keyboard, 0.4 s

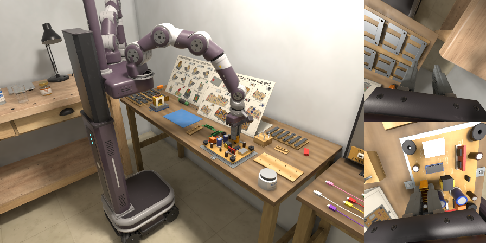R 226 619 988, -1 100 0, -80 -1 -60, 15. L -440 520 1735, 0 100 -1, -82 0 58, 34. Base. Camera 678, -2 47 88, 100 5 0

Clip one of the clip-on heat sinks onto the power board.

R> a1 f4 x15
